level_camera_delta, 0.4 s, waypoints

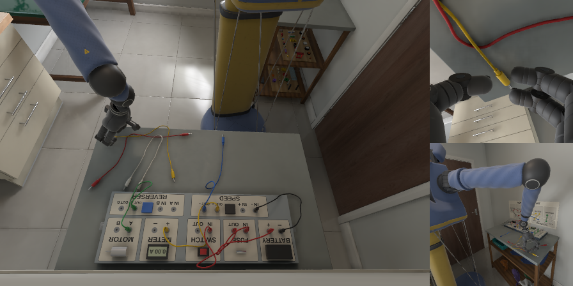R -350 761 477, -38 93 2, -41 -15 -90, 21, tips 0 -23 158, 15 20 160, -15 21 160. Base. Camera 793, 7 86 51, 100 -8 0

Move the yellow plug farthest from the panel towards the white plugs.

R477524506500499500500t500500500i500500500m500500500 B500500500
